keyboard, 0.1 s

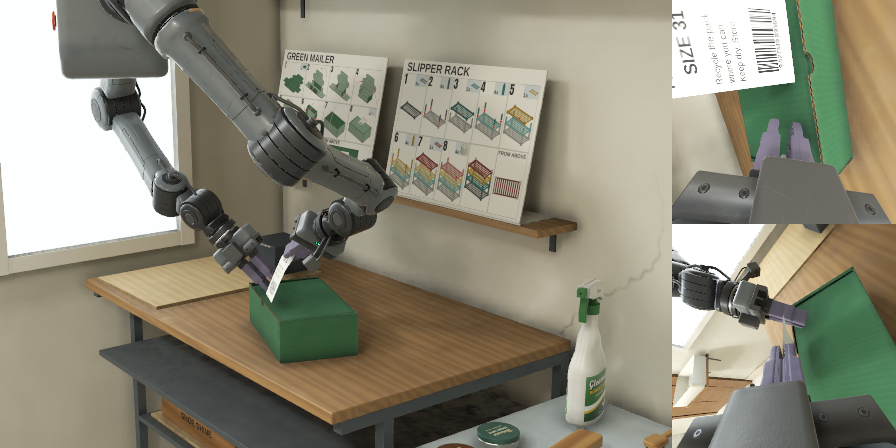R -86 502 1928, -55 51 66, 81 53 26, 4. L -136 592 2027, 69 70 -15, -69 71 15, 14. Base. Camera 695, 0 23 97, 100 0 0

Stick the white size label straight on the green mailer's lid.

R> d5 w2 k1 j2 x4
